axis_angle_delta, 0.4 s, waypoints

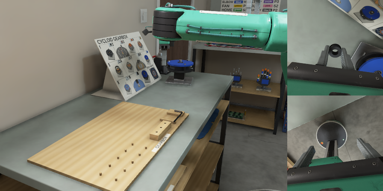R 347 -139 377, 0 1 -100, 0 -100 -1, 110. L 650 123 147, -1 0 -100, 54 -84 -1, 30. Base. Camera -23 1126 403, 59 -74 -33, -78 -62 0

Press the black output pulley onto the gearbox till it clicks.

right position: 0.0 -0.1 0.0
left position: 1.8 -14.6 1.6; rotation: -0.65 -0.75 -0.13 0.3; gripper: 0.0
base: 0.0 0.0 0.0
